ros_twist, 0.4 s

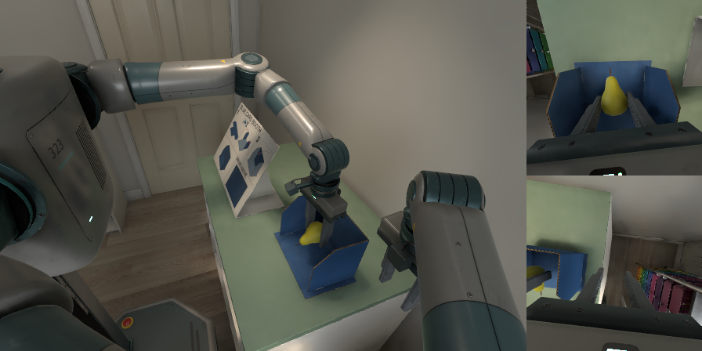R 664 -268 964, 14 0 -99, 2 -100 0, 50. L 612 -44 900, 7 1 -100, -14 99 0, 56. Base. Camera 317 -427 1432, 26 76 -59, 95 -30 2

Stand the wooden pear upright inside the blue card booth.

right_twist: {linear: {x: 0.000, y: 0.000, z: 0.000}, angular: {x: 0.00, y: 0.00, z: 0.00}}
right_gripper: {position: 0.050}
left_twist: {linear: {x: 0.004, y: 0.003, z: -0.115}, angular: {x: 0.00, y: 0.00, z: 0.00}}
left_gripper: {position: 0.042}
cmd_vel: {linear: {x: 0.000, y: 0.000}, angular: {z: 0.000}}
